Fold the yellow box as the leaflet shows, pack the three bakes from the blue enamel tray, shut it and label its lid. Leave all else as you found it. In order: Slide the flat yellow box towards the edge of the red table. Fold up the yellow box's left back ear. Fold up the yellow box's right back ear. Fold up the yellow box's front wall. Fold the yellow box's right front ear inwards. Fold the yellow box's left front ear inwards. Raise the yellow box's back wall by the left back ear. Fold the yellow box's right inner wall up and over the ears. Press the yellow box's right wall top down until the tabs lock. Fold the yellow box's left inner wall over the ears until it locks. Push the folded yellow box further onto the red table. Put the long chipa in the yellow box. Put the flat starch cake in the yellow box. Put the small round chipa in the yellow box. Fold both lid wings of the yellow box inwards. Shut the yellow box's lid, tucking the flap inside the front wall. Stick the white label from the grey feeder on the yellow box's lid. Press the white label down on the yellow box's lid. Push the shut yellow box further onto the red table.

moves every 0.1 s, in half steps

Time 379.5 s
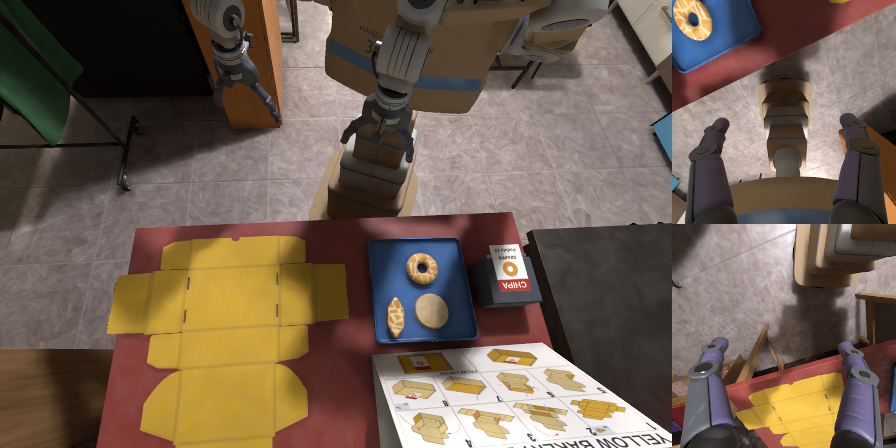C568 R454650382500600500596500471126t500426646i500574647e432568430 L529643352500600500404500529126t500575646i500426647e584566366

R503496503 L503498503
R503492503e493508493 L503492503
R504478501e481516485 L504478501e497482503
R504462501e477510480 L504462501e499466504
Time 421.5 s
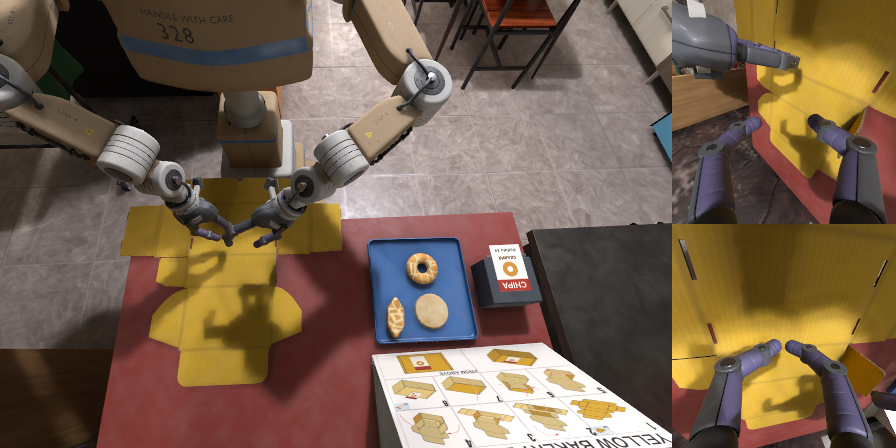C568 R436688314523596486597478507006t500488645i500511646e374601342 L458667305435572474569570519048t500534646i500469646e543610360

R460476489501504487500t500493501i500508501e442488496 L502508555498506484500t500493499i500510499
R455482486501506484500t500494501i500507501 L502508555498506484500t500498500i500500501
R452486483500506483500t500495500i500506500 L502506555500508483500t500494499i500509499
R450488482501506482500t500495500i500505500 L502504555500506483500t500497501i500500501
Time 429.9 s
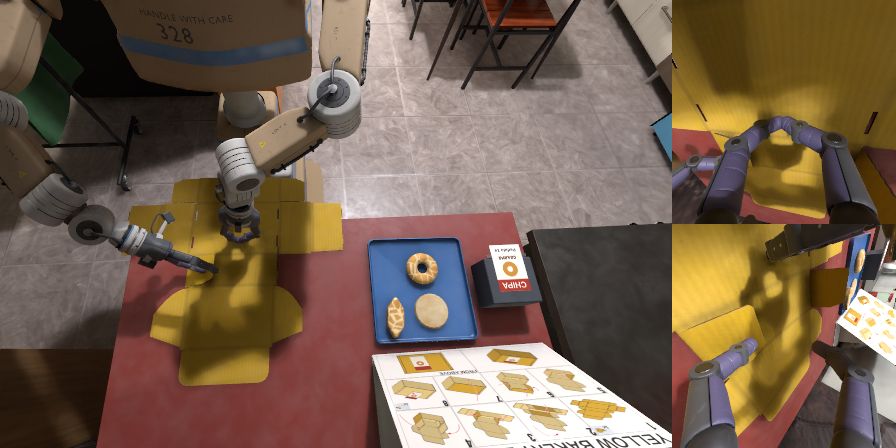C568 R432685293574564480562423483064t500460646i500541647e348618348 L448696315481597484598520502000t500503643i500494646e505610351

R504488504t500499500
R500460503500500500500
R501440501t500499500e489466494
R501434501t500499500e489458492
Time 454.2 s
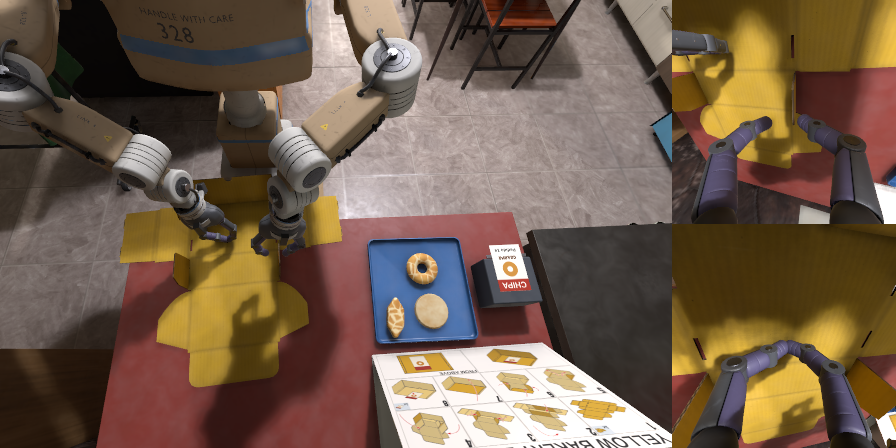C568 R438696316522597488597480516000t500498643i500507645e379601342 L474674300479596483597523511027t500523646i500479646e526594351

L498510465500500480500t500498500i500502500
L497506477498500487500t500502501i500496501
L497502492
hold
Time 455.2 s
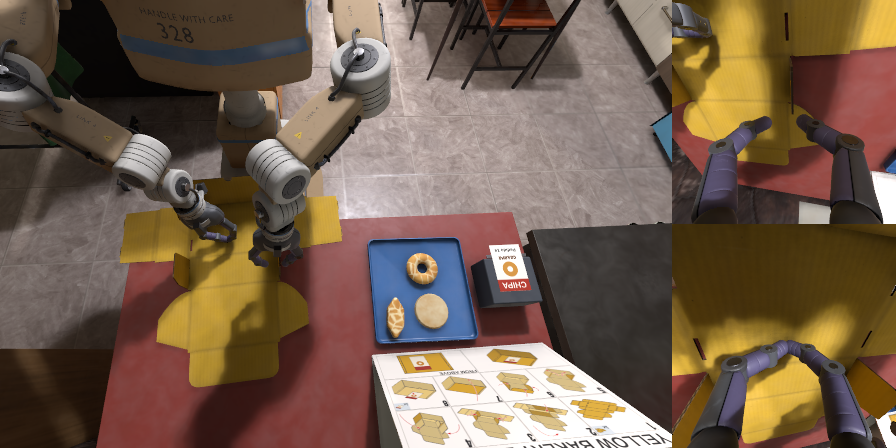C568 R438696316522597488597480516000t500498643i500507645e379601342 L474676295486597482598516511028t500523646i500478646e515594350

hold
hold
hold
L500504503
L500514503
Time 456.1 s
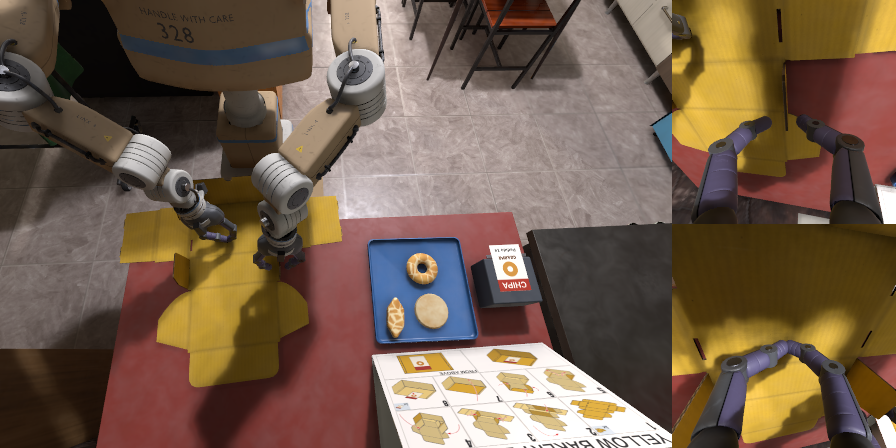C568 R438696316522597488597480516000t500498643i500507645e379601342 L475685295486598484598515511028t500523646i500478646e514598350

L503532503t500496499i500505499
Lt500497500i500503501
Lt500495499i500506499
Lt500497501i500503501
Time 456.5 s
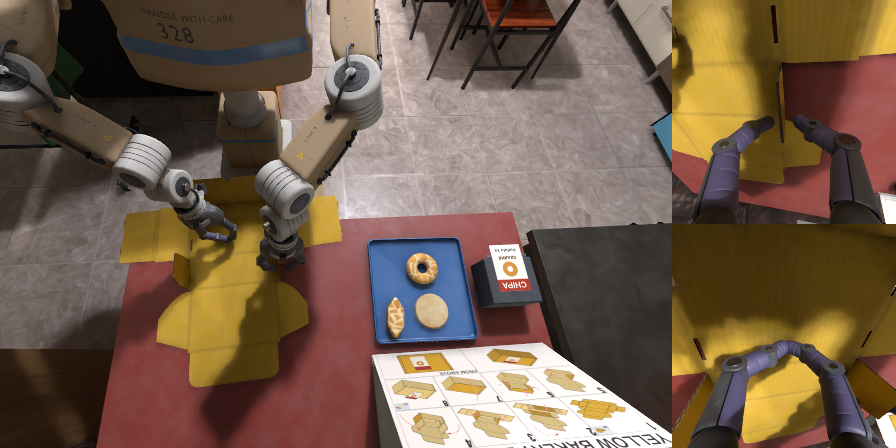C568 R438696316522597488597480516000t500498643i500507645e379601342 L476688296486598483598515511020t500518646i500482646e513601350

L497496503t500498499i500504499
Lt500494498i500510497
Lt500500501i500500501
Lt500498501i500501501
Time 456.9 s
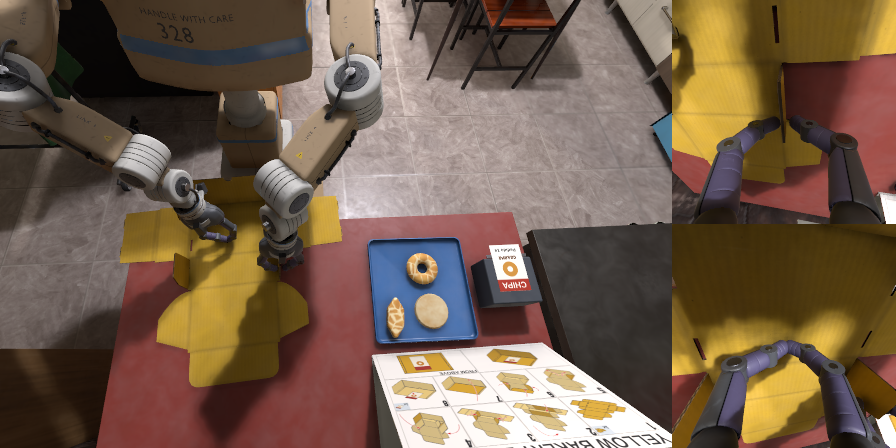C568 R438696316522597488597480516000t500498643i500507645e379601342 L475688296486598483598515511009t500514645i500488645e513601350

L499498501t500499500i500501500
Lt500496500i500503500
Lt500497499i500505499
Lt500498501i500501501
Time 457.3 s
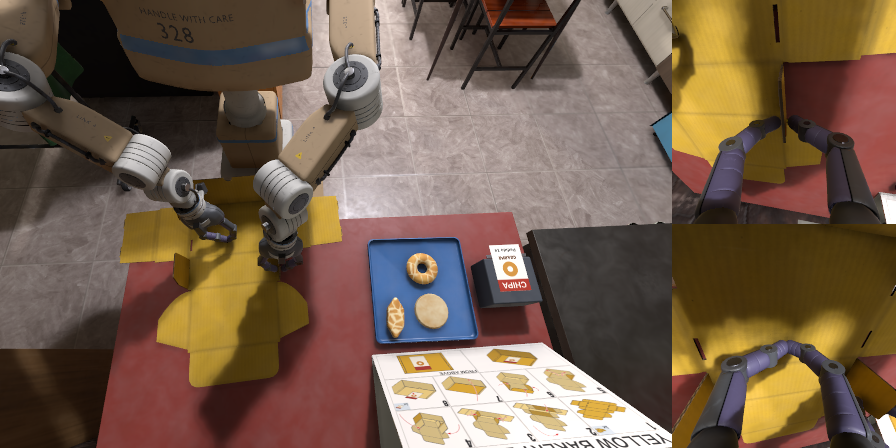C568 R438696316522597488597480516000t500498643i500507645e379601342 L475688295486598483598515511006t500512645i500490646e512601350

Lt500497499i500505499
Lt500497501i500503501
Lt500496500
L497498503t500496501i500503501
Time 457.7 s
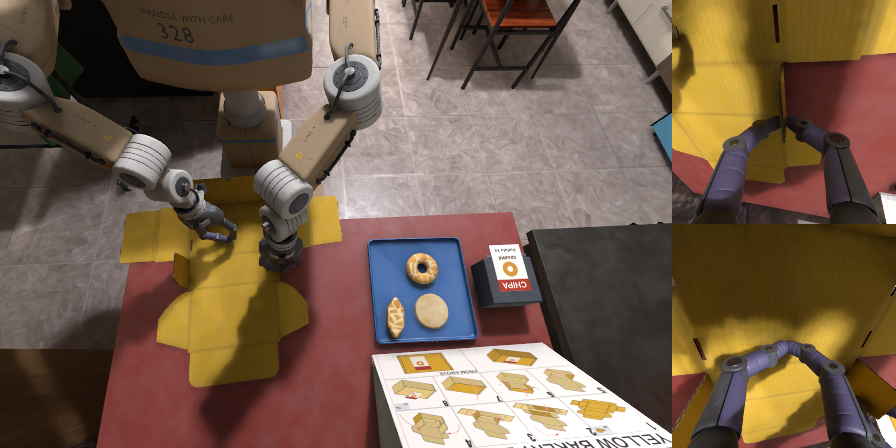C568 R438696316522597488597480516000t500498643i500507645e379601342 L475688295486598483598515511001t500510646i500492647e512601350

Lt500498499i500503499
Lt500495497i500510495
L500498503t500490494i500517490
Lt500488494i500518490
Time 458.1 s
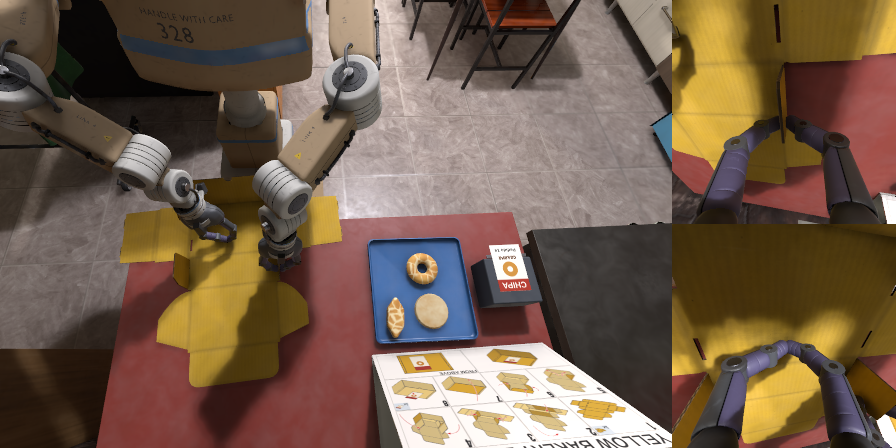C568 R438696316522597488597480516000t500498643i500507645e379601342 L475688295486598483598515511000t500508645i500493646e512601350

L500496503
L497492506501500499500
L496480516510500499500
L493470524517500500500
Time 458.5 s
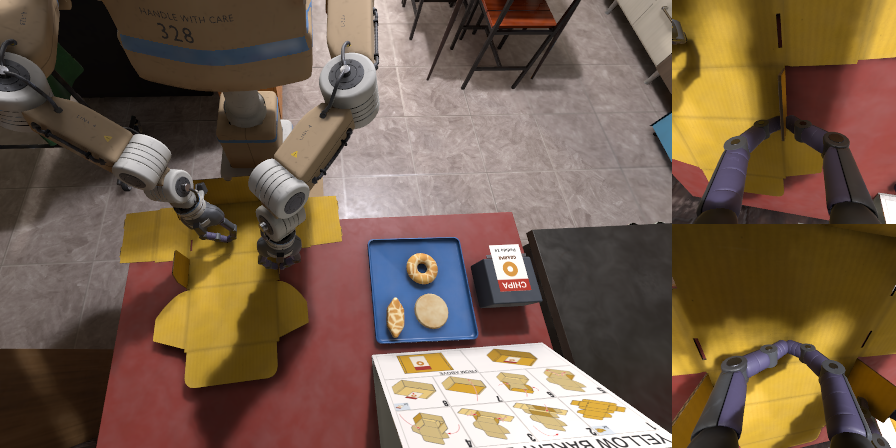C568 R438696316522597488597480516000t500498643i500507645e379601342 L474686297487598488598514511000t500508645i500494646e511600350

L493466533516500498500
L493470541510500496500
L495480542493500493500
L496486541473500493500
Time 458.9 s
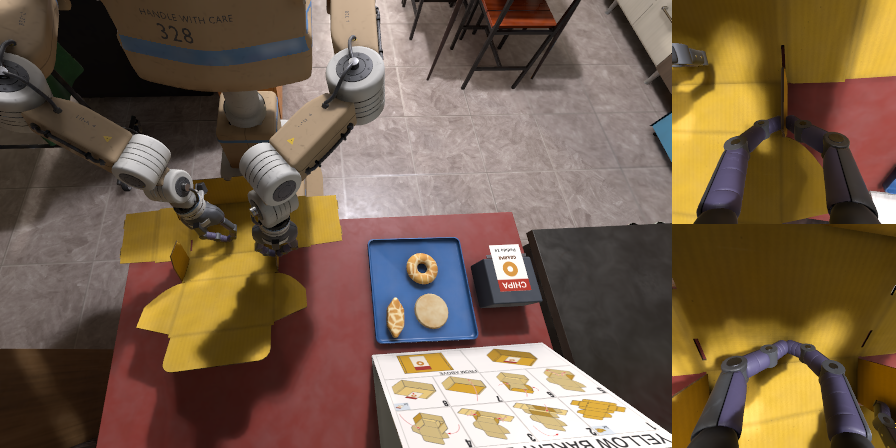C568 R438696316522597488597480516000t500498643i500507645e379601342 L473682303490599490599511512000t500508645i500494646e513597349

L495490542460500492500
L493494547453500490500
L490498550453500490500
L490504552463498492500e491504497
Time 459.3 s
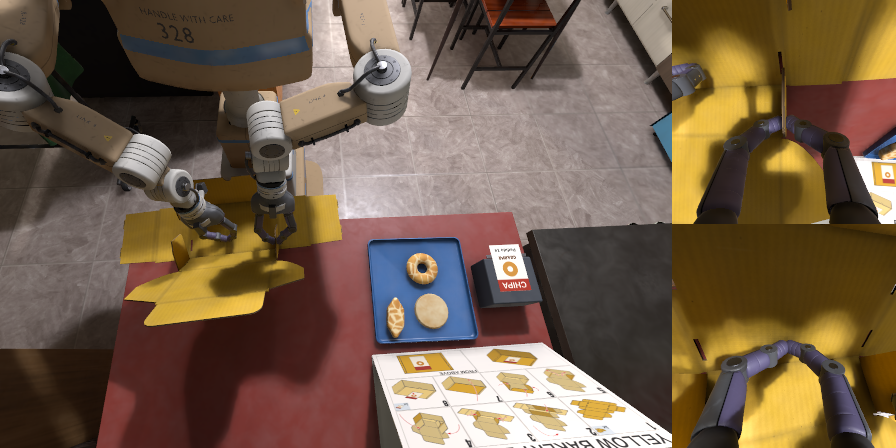C568 R438696316522597488597480516000t500498643i500507645e379601342 L472680312497590456599508509000t500508645i500494645e523599351

L489508548480498494500e473488493
L492510542500498497500e475484495
L492510531510488504500e477482497
L485508516509470514500e477488495
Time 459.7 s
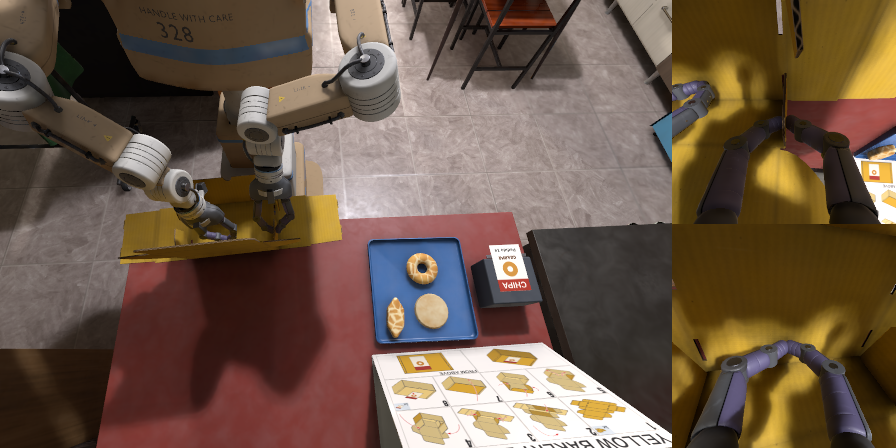C568 R438696316522597488597480516000t500498643i500507645e379601342 L471682319499589454598509515000t500508645i500494645e518596350

L482504504504456521500e482502496
L482502499503456523500e483498497
L486500497502464518500e486494497
L490500499502474513500e491498497
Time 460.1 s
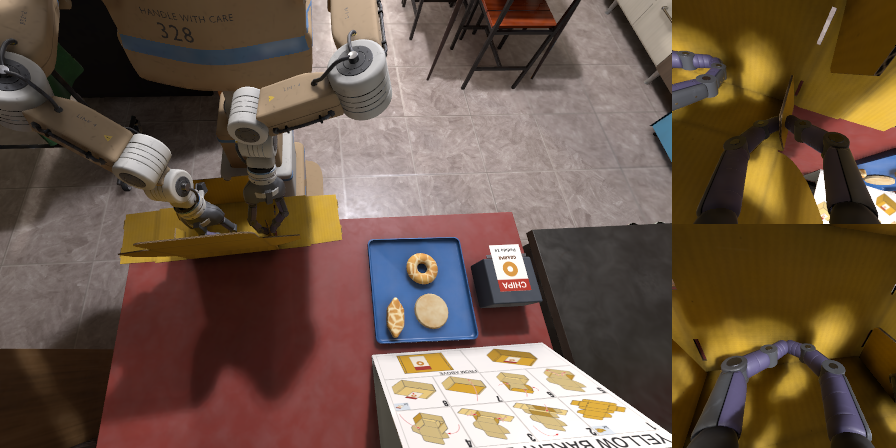C568 R438696316522597488597480516000t500498643i500507645e379601342 L468682318500589455589521540000t500508645i500493646e514594350

L493502499500484508500e497502497
hold
L497500503501498501500
hold
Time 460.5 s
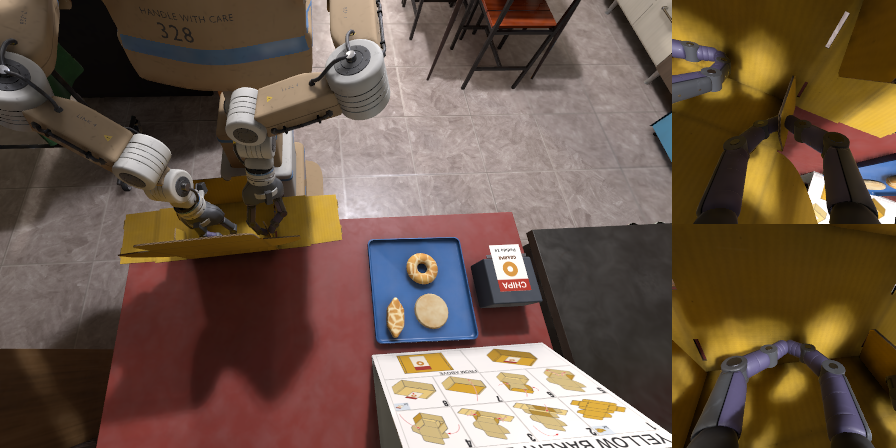C568 R438696316522597488597480516000t500498643i500507645e379601342 L467682318500589455585523547000t500507645i500493646e513594349

hold
L497506509492500500500
R494506503 L497512514484500499500t500483491i500527484
R490468507t500512494i500473486 L497516517482500496500t500479488i500533478e469508497
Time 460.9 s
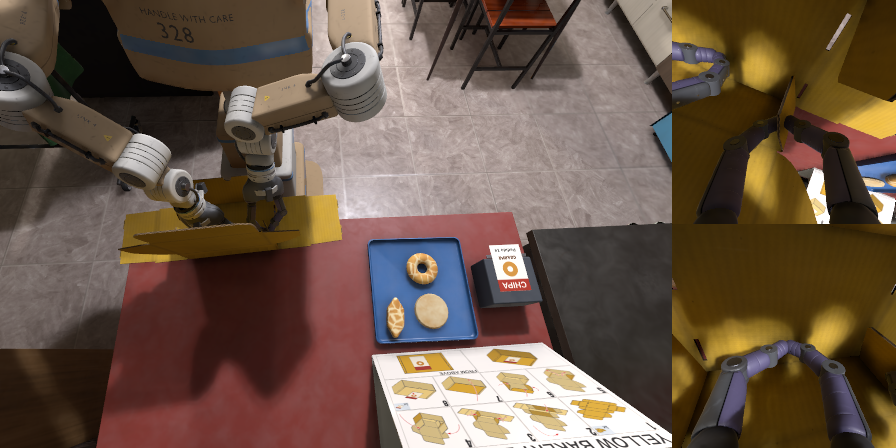C568 R438696316521597488597481516000t500497643i500507646e379601342 L467683319501586449585526545000t500506644i500493646e512596349

R483424511503502500500t500498500i500492496 L499516516482500496500t500479488i500534477e462502499
R472400517508510491500t500490502i500505500 L500512511487500499500i500535477e476500499
R458410526518522481500t500489502i500507500 Le493504501
R438420534531534469500t500490502i500510501
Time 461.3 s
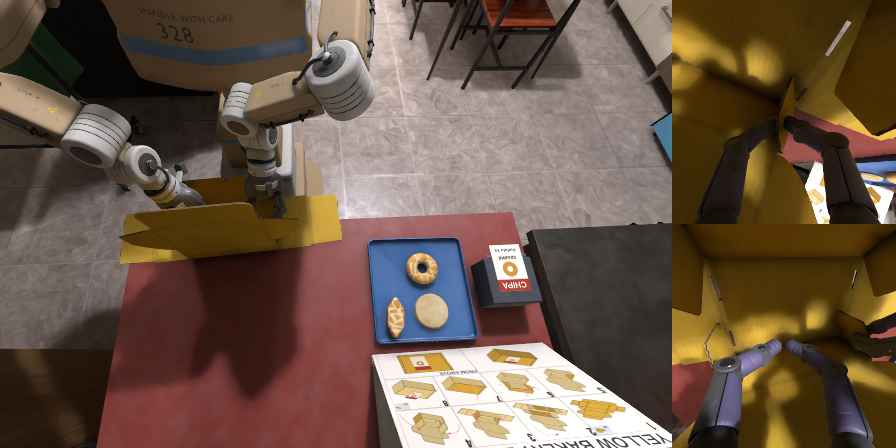C568 R431677320529595493596471503007t500487645i500511646e366591341 L467684320502582443586529543000t500506644i500493646e506595349

R424434537541544459500t500493501i500508501 L500506500
R413448537545548454500t500494501i500507501
R410462535545548454500t500494500i500506500
R400478530545548454500t500495500i500506500
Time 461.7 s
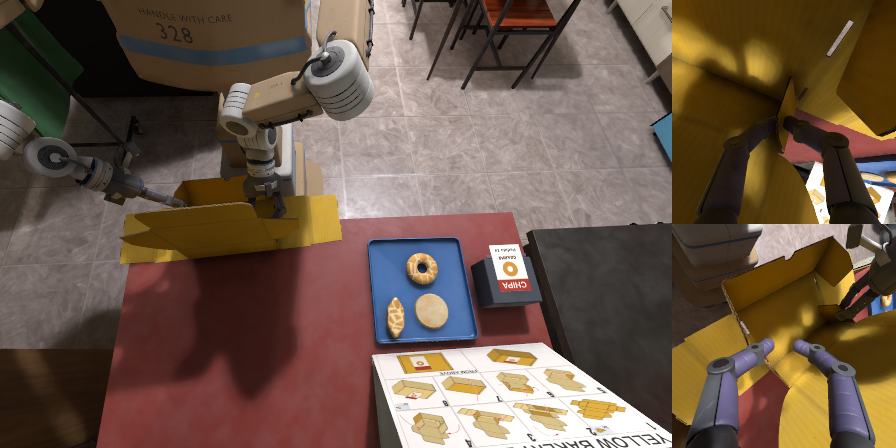C568 R413667327558581505576448460023t500480646i500519647e332596351 L466684320502582443586528543000t500506644i500493646e506595349

R397496528544546456500t500495500i500505500e376540597
R394512525542546457500t500496500i500505500
R394522528544546456500t500494500i500506500
R407532537541546456500
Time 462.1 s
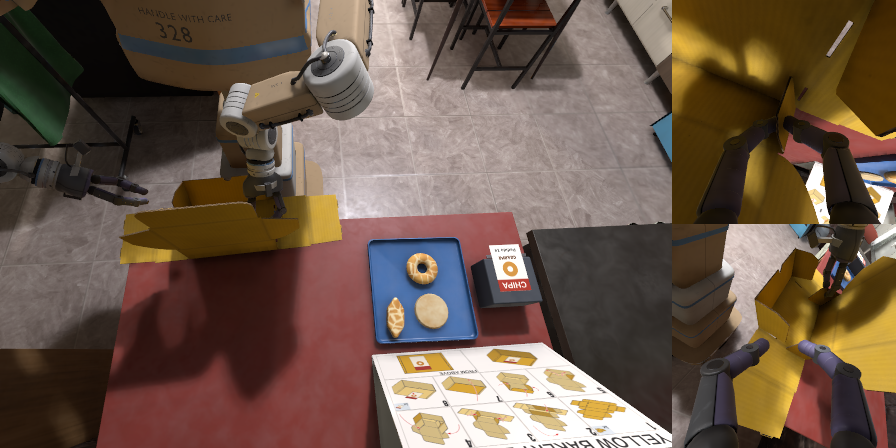C568 R394669332579561504544447427033t500475646i500525647e309604373 L466684320502582443586528543000t500506644i500493646e507595349

R421540549541548456500t500495500i500506500
R438550566542550454500t500496500
R450560577543550453500t500495500i500506500
R458568574542548454500t500496500 Lt500481490i500535476
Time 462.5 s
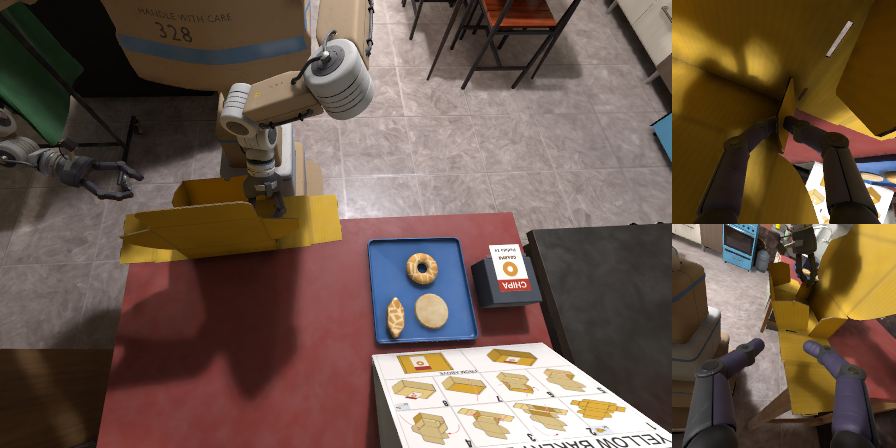C568 R381679344593534488500467406045t500469646i500530647e301611392 L467684320502582443586528543000t500506644i500493646e507595349

R464576563538544459500t500495500i500506500
R473590538532538464500t500495500
R485594513525532472500t500494500i500505500
R497574492518522481500i500505500
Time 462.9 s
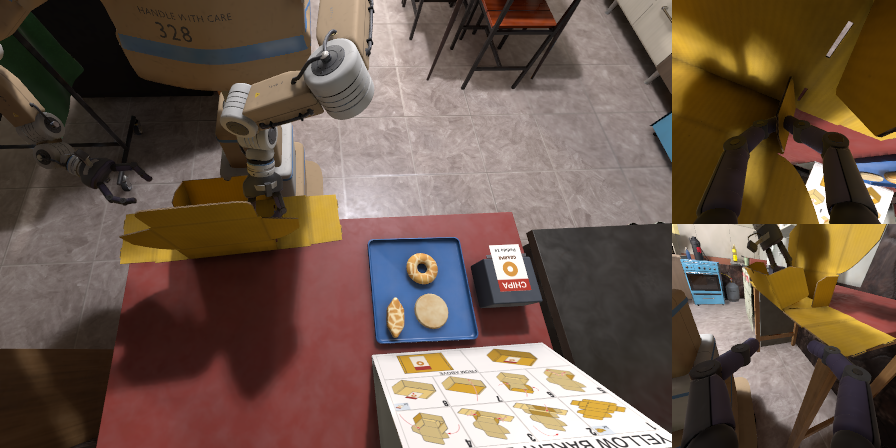C568 R374699351593514467467496406058t500462646i500537647e307630399 L466684320502582443586528543000t500506644i500493646e507595349

R505546477510514490500t500495500i500506500
R512520462504508496500t500496500i500505500
R514506457
R508498472
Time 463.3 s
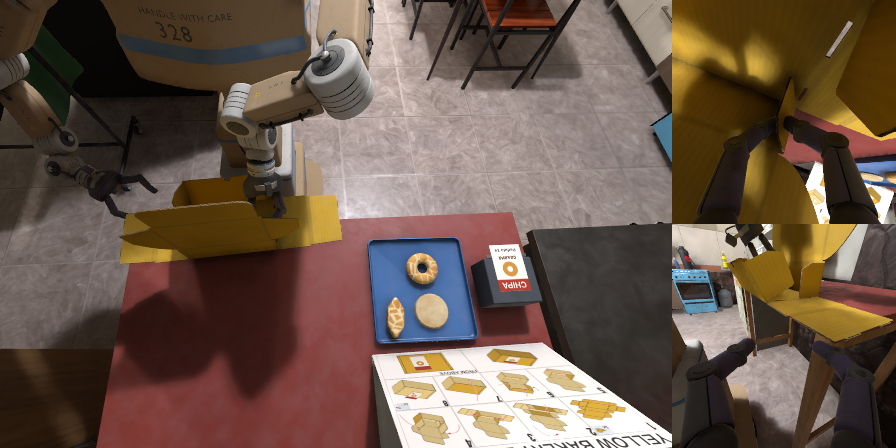C568 R376703342592512463463500407067t500458646i500542647e313639398 L466684320502582443586528543000t500506644i500493646e507595349

hold
hold
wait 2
R504496501
R507496501 Li500536475
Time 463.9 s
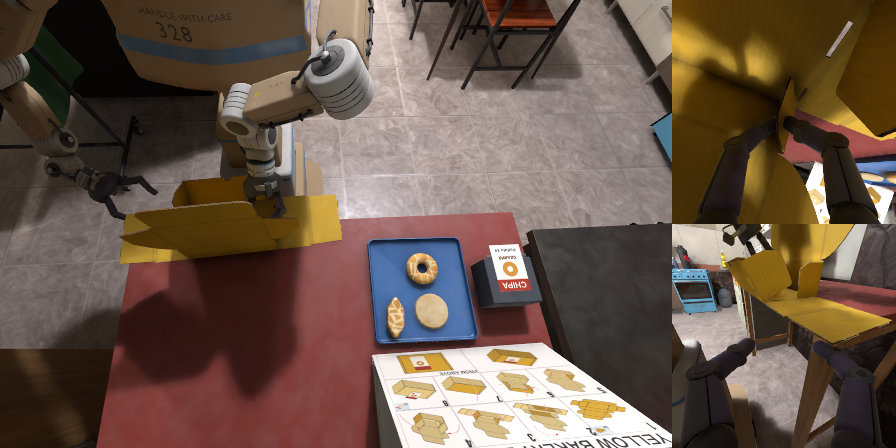C568 R376703342592512463462500407068t500457646i500542647e313639397 L466684320502582443586528543000t500506644i500493646e507595349

hold
hold
R501498501
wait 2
R501488501
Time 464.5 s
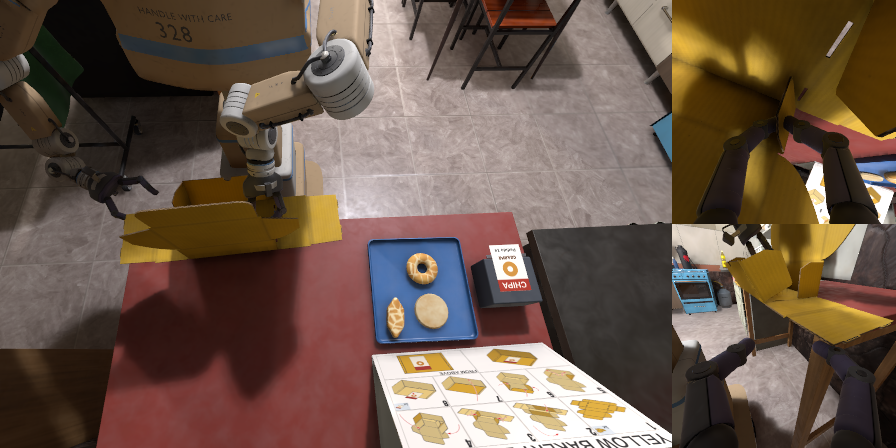C568 R377703342592512463463500407068t500457646i500542647e314639397 L466684320502582443586528543000t500506644i500493646e507595349

R501476501500500503500 L504508501
R501460501e473460490
R503448500500500506500t500497500i500503500 L504510501
R507442501493496507500 L503510500
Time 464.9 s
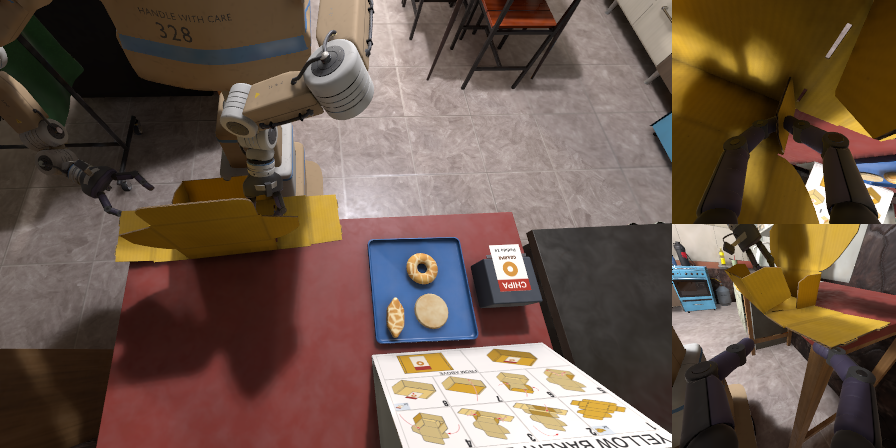C568 R377696342592514462462499407069t500457646i500542647e308632396 L466684320502582443586528543000t500506644i500493645e507595349

R513438504483492509500t500496500i500505500
R523442503477490509500t500496500i500505500
R533446498475488509500t500496500i500507500 Lt500482491
R540452497473486507500t500496500i500508500
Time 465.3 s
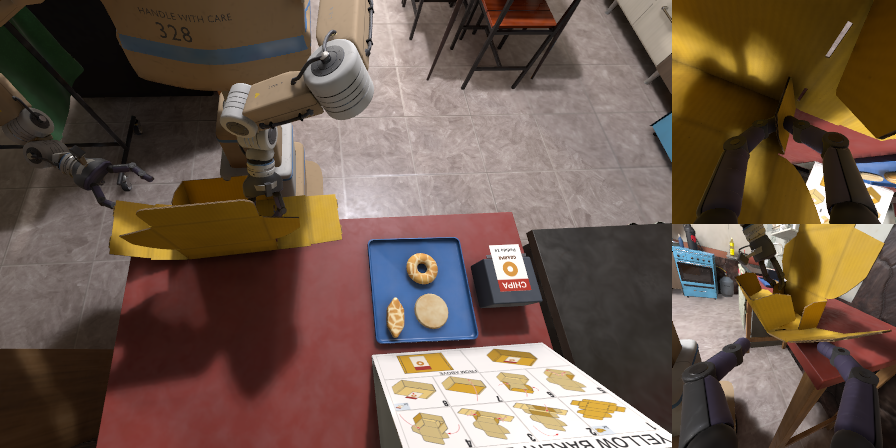C568 R382684342593515467470481407081t500452646i500549647e304622395 L466684320502582442586528543000t500506644i500493645e507595349

R542460497473486504500t500496500i500508500
R548466497473488504500t500496500i500507499
R552470495473488504500t500495500i500507499
R554478494475488506500t500495500i500506499
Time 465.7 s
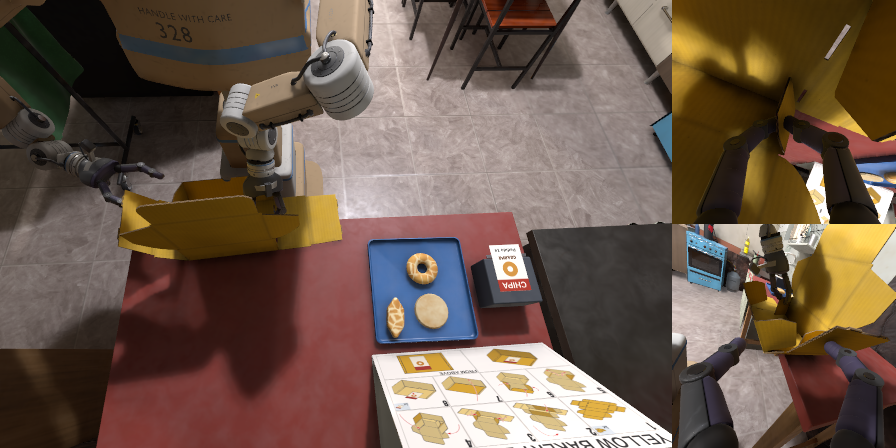C568 R392677341595513472479462410094t500446646i500557646e304621392 L466685320502582442586528543000t500506644i500493646e507595349

R555484495475488506500t500496500i500506500
R558490495475488506500t500496500i500505500
R558494495475488506500t500496500i500505500
R555502498476488507500t500496500i500502501
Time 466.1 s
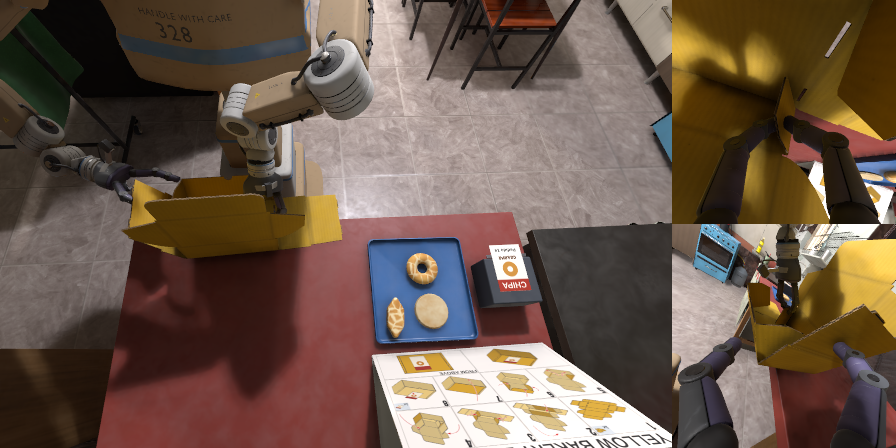C568 R403676339597511477487445417110t500441646i500568645e307624387 L467684320502582442586528543000t500506644i500493645e507595349

R552506501477488506500t500497500i500498502e524514467 Lt500479488i500534478
R534504503484492504500i500494502
R517500503i500490503
Ri500487503
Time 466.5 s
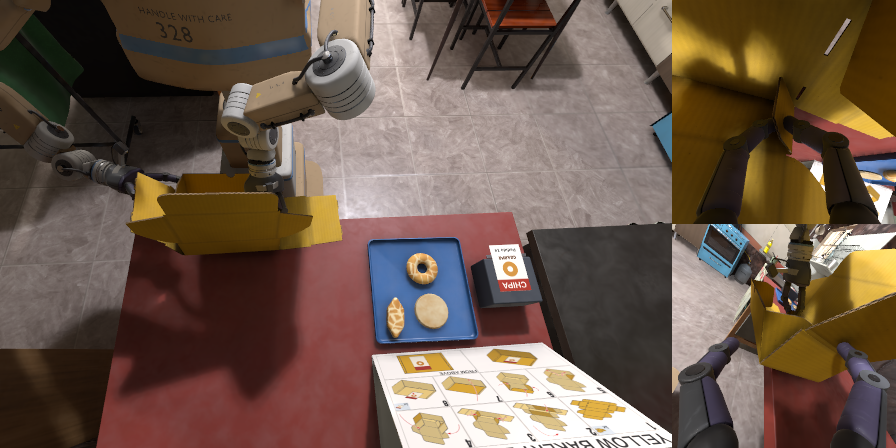C568 R408677339597511480491437423115t500439646i500570645e311626383 L467684320502582442586528543000t500506644i500493645e507595349

Ri500486503
Ri500486503
Ri500487503
Ri500488503
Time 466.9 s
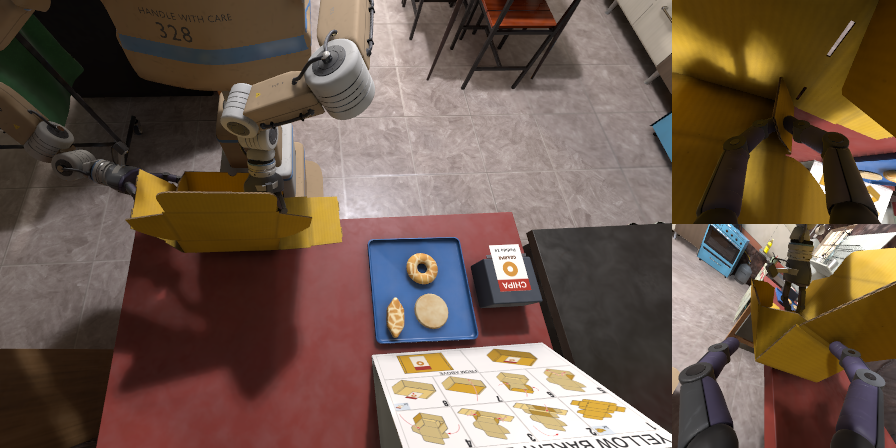C568 R408677339597511480491437423106t500439646i500561646e311626383 L467684320502582442586528543000t500506644i500493645e507595349

hold
Ri500491502
Ri500493501
Ri500495501 L493516501503494500500
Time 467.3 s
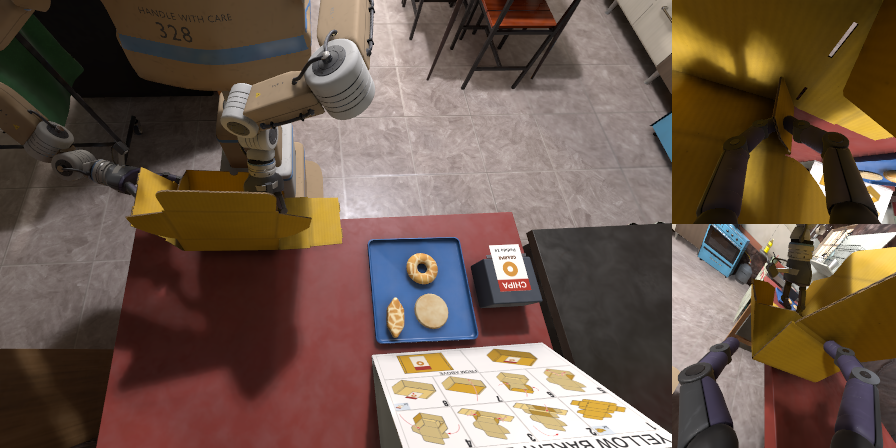C568 R408677339597511480491437423100t500439646i500556648e311626383 L467684320502582442586528543000t500506644i500493645e507595349

Ri500498500 L489516500503486500500
Ri500499500 L484518499503484500500
R506496503i500501500 L484520499501482501500e456514505
R507496504501500501500i500503500 L484522499501482501500e456512505
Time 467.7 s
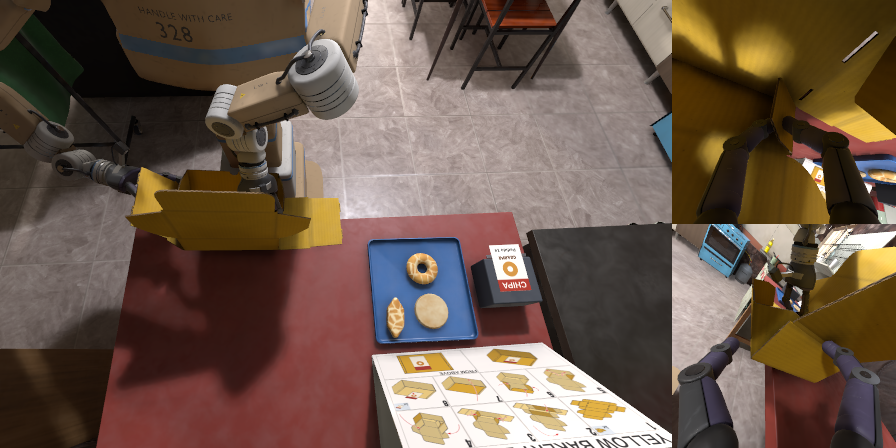C568 R408677340597512480491438422099t500439646i500554647e311626383 L465684318510581443579528554000t500505643i500492646e500596350

R507494507i500504500 L484522499501482501500e456508505
R509494508500502500500i500505500 L486520500503482503500
R509494508500502500500i500506499 L486516500503482503500
R509494508500502500500i500507499 L486518500503482503500
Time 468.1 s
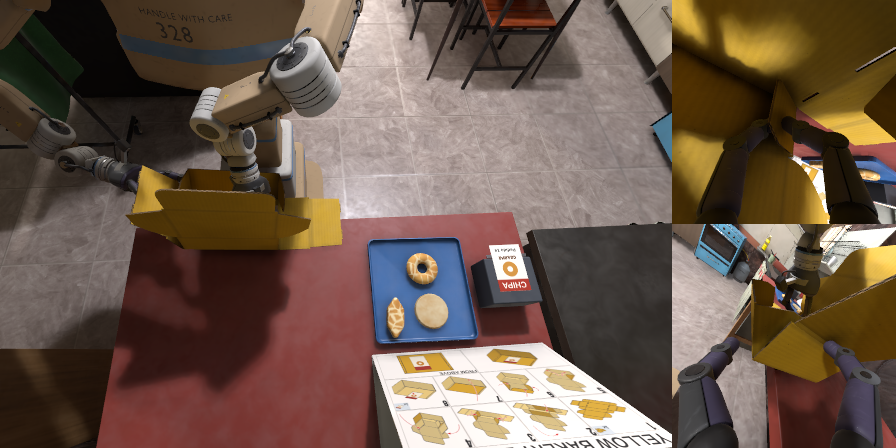C568 R408677341597512477489439422101t500439646i500556647e310626384 L464685317518581445571528565000t500504643i500492646e493596351

R507494507500502500500i500507499 L487518502501482501500
R506494506i500507499 L489518503
R506494503i500507499 L490518504503496503500
Ri500508499
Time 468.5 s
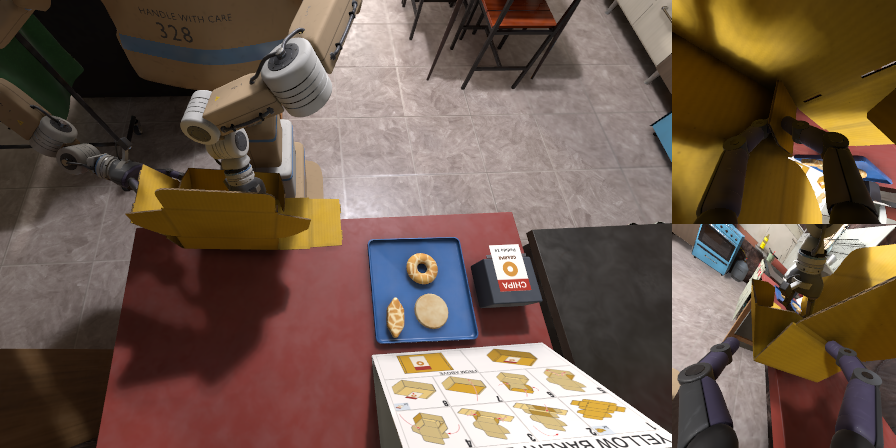C568 R409677342596512476488439422102t500439646i500558647e310627385 L464685316522581446566528570000t500504643i500492646e489597352

hold
Ri500508499
Ri500508498
Rt500502500i500505499
R499504501503502500500t500505501i500496501 L493518507504504501500
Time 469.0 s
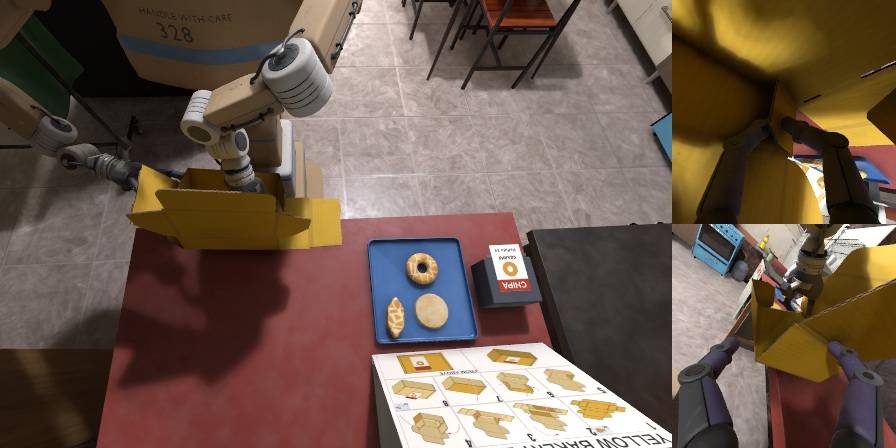C568 R409677342596512476488439422105t500439646i500561647e310627385 L464685316522581446566529570000t500504642i500492646e489597352

R494514503507506499500t500509501i500488502 L492518509504508501500
R492520506511508497500t500513501i500481502 L492520509501508501500
R492522506513508496500t500515500i500478500 L493518507501508501500
R487520504516510496500t500515499i500479498 L496516507503508503500
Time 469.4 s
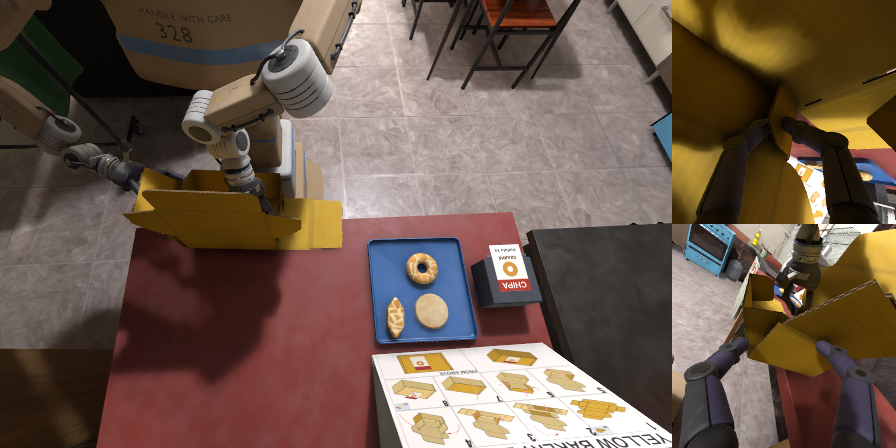C568 R406682342595512472482445418073t500453647i500542648e310629387 L462686317520581445569528567000t500503642i500491646e490598352

R482514504518510496500t500494499i500513498 L499514507503506503500
R473508504521510496500t500489499i500522498 L500512506501504501500
R466504506523510494500t500494500i500520499
R463498506521510493500t500497500i500515498
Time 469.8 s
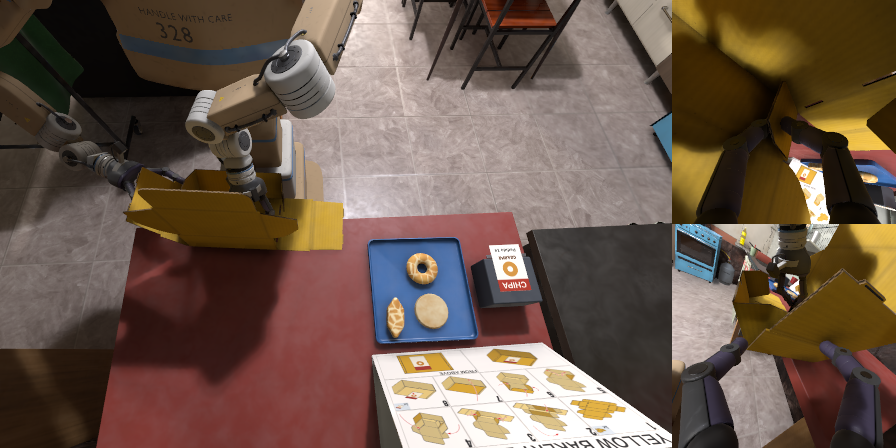C568 R401684343593513466474459413088t500449646i500553646e308629391 L462686317518581445571528565000t500503642i500491647e491598351

R463490503517508494500
R466480503511504497500i500502500
R469474503506502497500i500494501
R482480502501502499500i500492501
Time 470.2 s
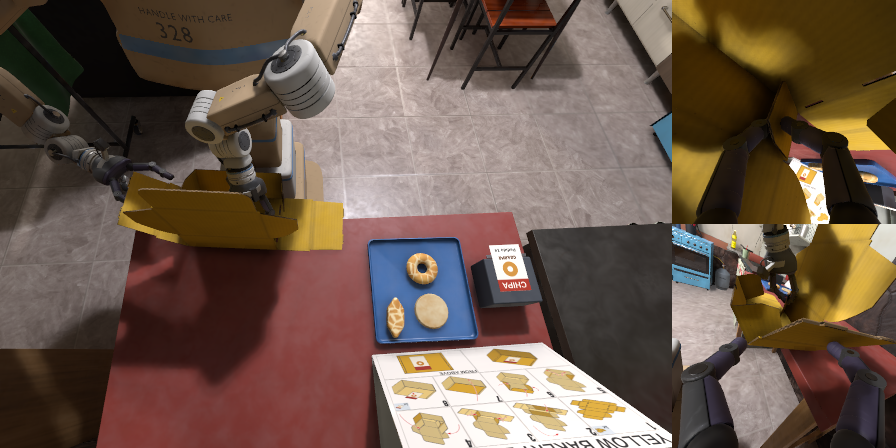C568 R393681343592513464470468410093t500448647i500558646e305624394 L462686317518581445571528565000t500503642i500491647e491598351

R494490503
R501496501
hold
Ri500499500
hold
R503498503t500501499i500498500
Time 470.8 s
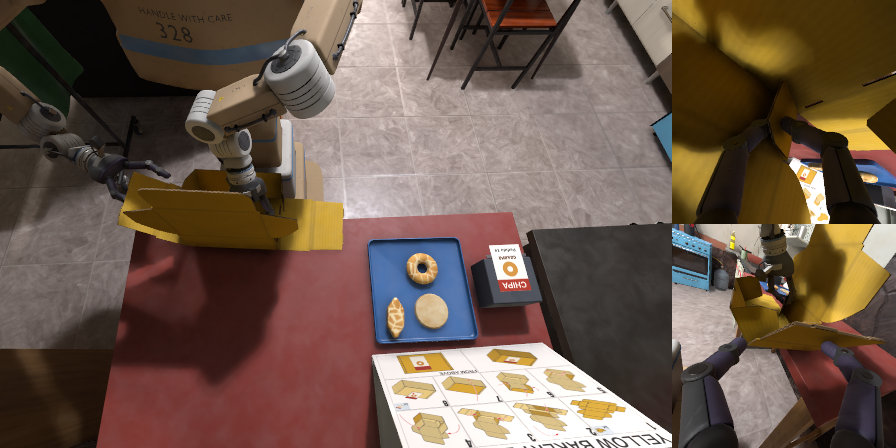C568 R392680343592513463469468411088t500448647i500552646e304623395 L462686317518581445571528565000t500503642i500491647e491598351

R510504518501506501500t500502500i500493501 L499514504
R517508534503514500500t500504500i500490501 L499516504
R526500531496510501500t500502500i500493500
R533486518484498504500t500498500i500503500 L499516504501498501500
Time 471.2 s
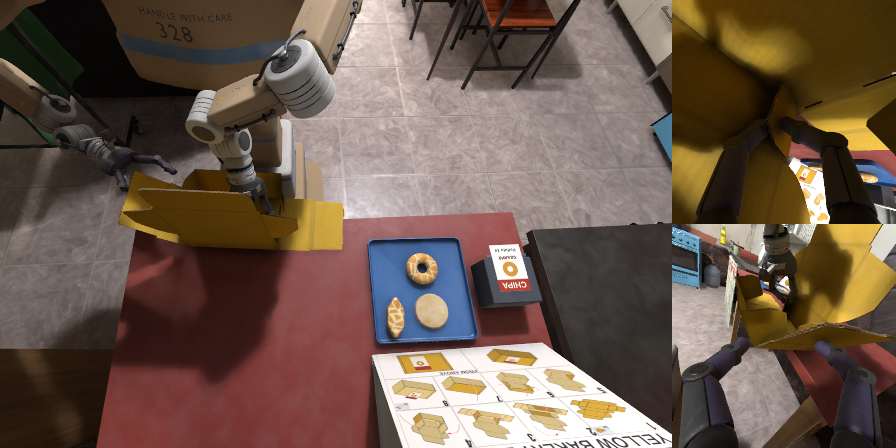C568 R396681348590513458464466413077t500451646i500544647e304625397 L462686317518581445570528565000t500503642i500491647e491598352

R537480503479488507500t500494500i500510500 L499516504503496503500
R538480490476484510500t500497500i500508500e508498472 L499514504504496501500
R541482481473480510500t500493500i500512500 L499514504503496500500
R539486477475476509500t500497500i500508499 L499514504501496501500
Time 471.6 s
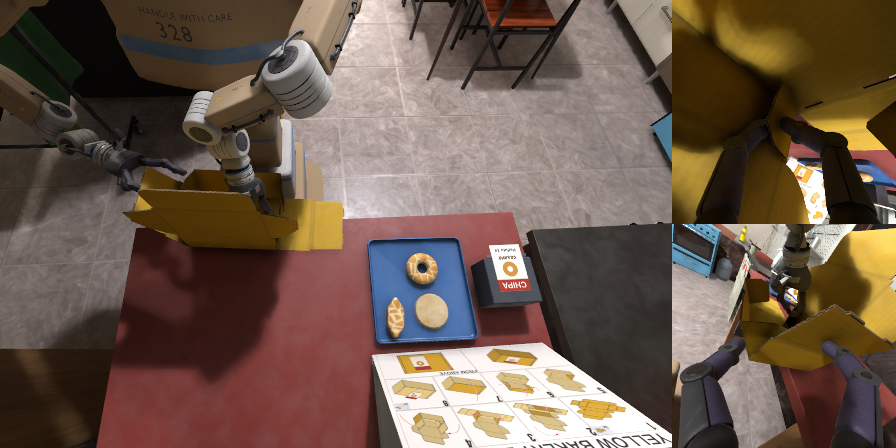C568 R403678346594512467477449417094t500444646i500555647e306625392 L462686317521581445568528567000t500502642i500491647e489598352

R535490476476474507500t500493500i500512499
R535494476479476507500i500509499
R528496483487484504500 L494518509504500501500
R517496494494492503500 L493518507
